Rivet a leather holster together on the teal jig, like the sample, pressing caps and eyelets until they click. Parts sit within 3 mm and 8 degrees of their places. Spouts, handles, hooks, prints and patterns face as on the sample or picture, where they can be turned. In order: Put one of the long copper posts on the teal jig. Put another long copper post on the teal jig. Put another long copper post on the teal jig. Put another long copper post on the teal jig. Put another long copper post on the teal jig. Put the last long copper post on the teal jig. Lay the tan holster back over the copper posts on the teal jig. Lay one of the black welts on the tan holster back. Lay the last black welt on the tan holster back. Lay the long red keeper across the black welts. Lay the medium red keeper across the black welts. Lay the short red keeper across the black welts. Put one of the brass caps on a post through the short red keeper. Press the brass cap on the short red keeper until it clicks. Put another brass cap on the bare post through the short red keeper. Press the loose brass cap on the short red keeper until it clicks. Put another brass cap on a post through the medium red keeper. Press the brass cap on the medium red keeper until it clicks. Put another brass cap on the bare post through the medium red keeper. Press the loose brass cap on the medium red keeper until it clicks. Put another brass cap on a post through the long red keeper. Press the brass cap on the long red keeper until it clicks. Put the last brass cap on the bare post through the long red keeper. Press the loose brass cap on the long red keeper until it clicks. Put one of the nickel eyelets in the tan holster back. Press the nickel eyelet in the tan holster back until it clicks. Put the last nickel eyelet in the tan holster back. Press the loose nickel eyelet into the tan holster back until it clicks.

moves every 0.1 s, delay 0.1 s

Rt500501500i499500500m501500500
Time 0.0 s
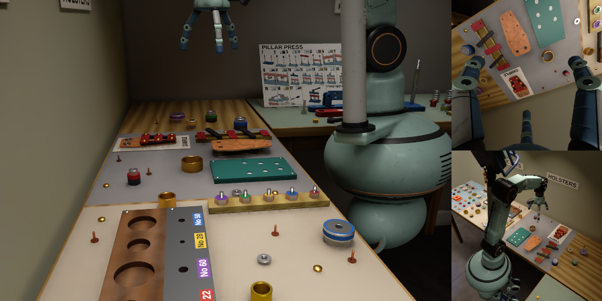C519 R489516503501600499428500431142t500418647i571541647m429541647e571430517

R498503498t500512500i490494500m510494500
R494508495
R488514491t500511499i491495499m509495499
R483521487t500507499i491495499m509495499
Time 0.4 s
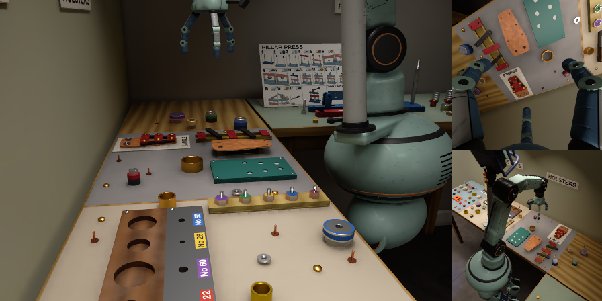C519 R486520501501600500428500431123t500430647i561535647m439535647e567431516

R481524485t500506500i490495500m510495500
R481525484t500505500i490494500m510494500
R481524484t500506500i489494500m511494500
R481524484t500507500i490494500m510494500
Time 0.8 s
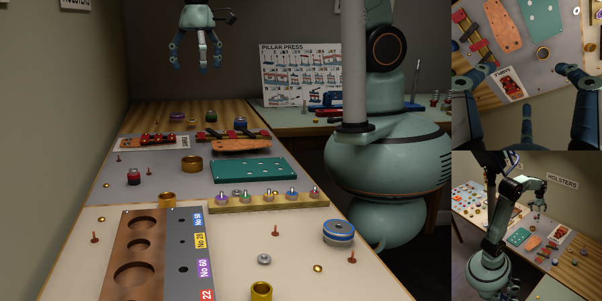C519 R478531494501600500428501431101t500438647i549529647m451529647e556436513

R481524485t500508500i490494500m510494500
R481525485t500508500i490494500m510494500
R481524485t500508500i490494500m510494500
R481524484t500509500i490494500m510494500
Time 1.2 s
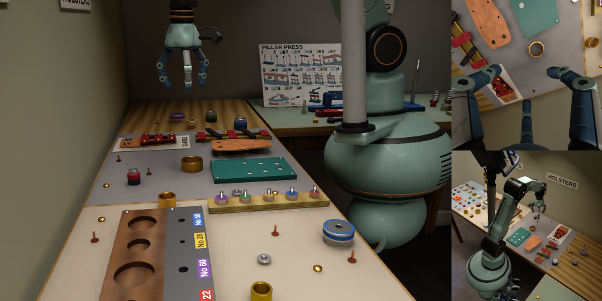C519 R469542487501600500428501431077t500447646i537522647m463522647e545442508

R481524484t500510500i490494500m510494500
R481524485t500512500i490494500m510494500
R481524485t500512500i489494500m511494500
R481524485t500512500i489494500m511494500
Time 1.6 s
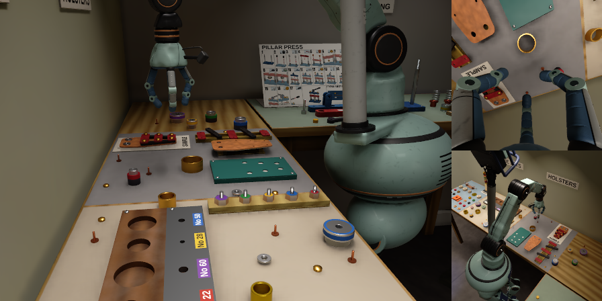C519 R461552480501600500428501431050t500461647i526515647m474515647e535450504

R481526485500500501500t500512500i489494500m511494500
R482526485t500512500i491495500m509495500
R484527487t500512500i495497500m505497500
R486529488t500512500i497498500m503498500
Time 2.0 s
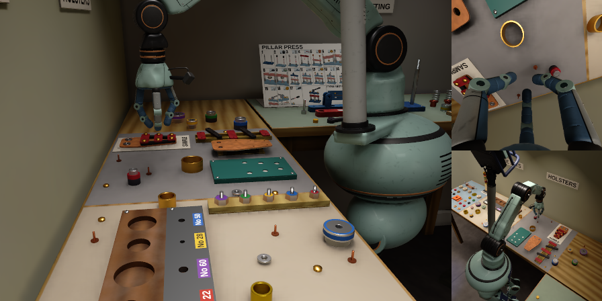C519 R453564474501600500428501431024t500475647i515509647m485509647e526461499

R488531490t500502499i496497498m504497498
R491532492t500504498i491495496m509495496
R494530495t500502500i497498499m503498499
R496525497t500507498i495497497m505497497
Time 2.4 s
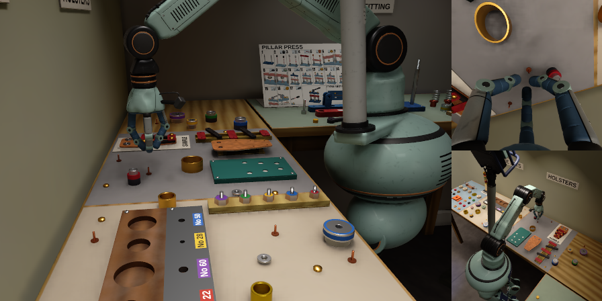C519 R449578470501600500428500431010t500482645i509505644m491505644e519471495

R498517499t500509497i492496496m508496496
R500510500t500499500i502501501m498501501
Rt500501500i499500500m501500500
Rt500497503i507504503m493504503
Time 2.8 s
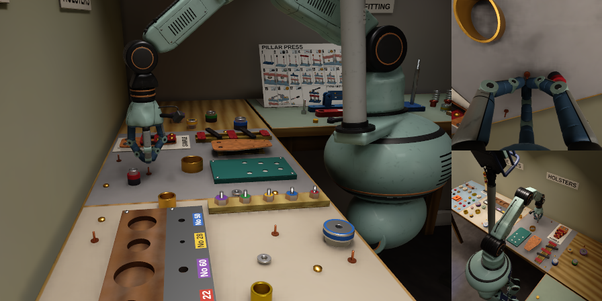C519 R448583470500600500428500431006t500485645i508504644m492504644e518473495

R500500500
hold
hold
R500501500
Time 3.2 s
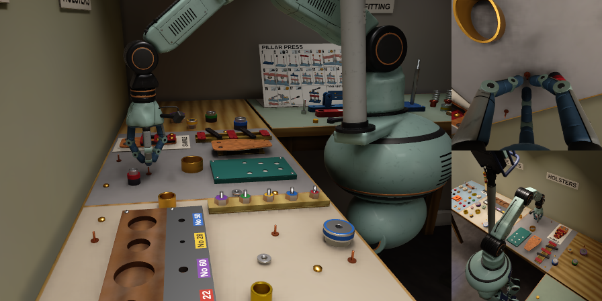C519 R448583470500600500428500431014t500485647i513507646m487507646e518473495

R499505500
R499510499
R499513499
R500513500t500505500i496498501m504498501
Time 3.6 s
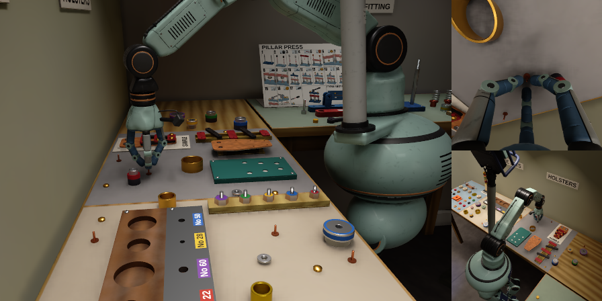C519 R448587470500600500428500431014t500485647i513507646m487507646e516476494

R500508500
Rt500505500i496498500m504498500
R500501500t500505500i494497500m506497500
Rt500505500
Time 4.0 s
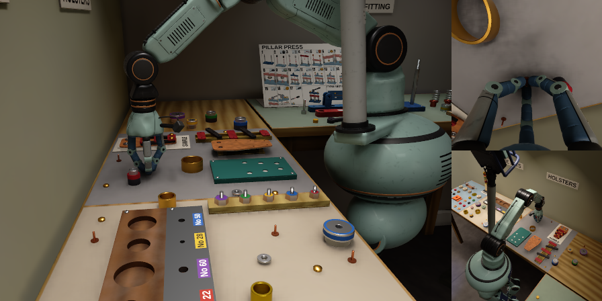C519 R448589470500600500428500431004t500491647i509505647m491505647e516477494

Rt500505500i495497500m505497500
Rt500502498i496498497m504498497
Rt500504497i493496495m507496495
hold
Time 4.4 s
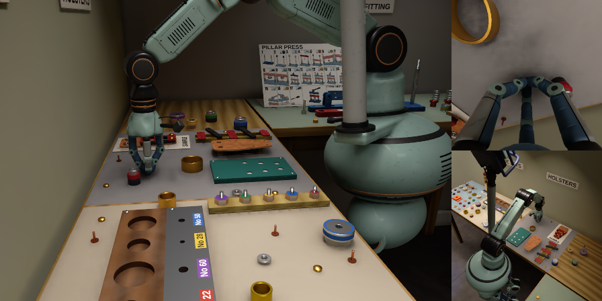C519 R448589470500600500428500431000t500492647i508504647m493504647e516477494

Ri494497496m506497496
hold
R500499500
R500495500
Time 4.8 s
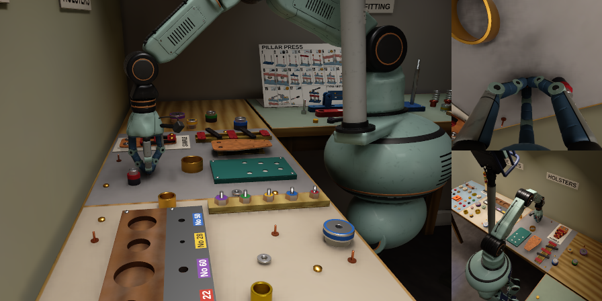C519 R448589470500600500428500431000t500493646i507504647m493504647e516477494

R501490500
R507482501
R515476503
R529477506
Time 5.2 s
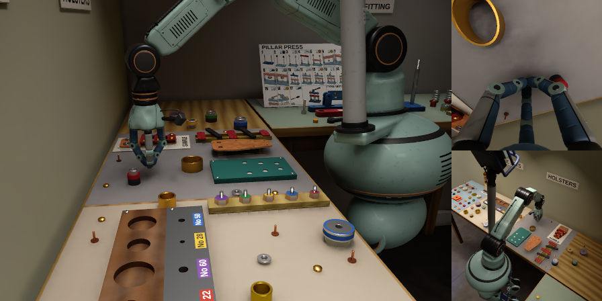C519 R451582471500600500428500431000t500493646i507504647m493504647e519470495

R543483508
R550491510
R553497510
R553499510
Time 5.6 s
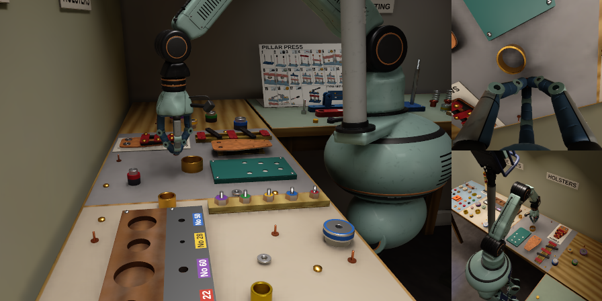C519 R472577475499600500428499431000t500493646i507504647m493504646e531455499

R553500511
R553500511
R553501510
R550505509
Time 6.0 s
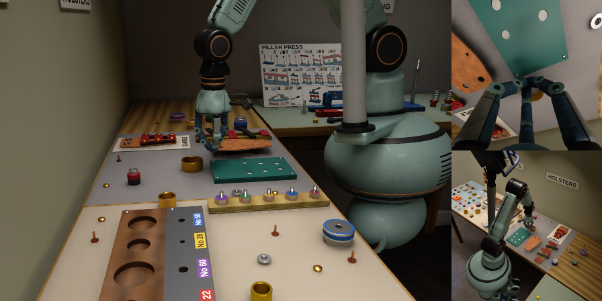C519 R495577480499600500428499431000t500493646i507504647m493504646e542444503

R547509509
R533514506
R519517503
R507513501
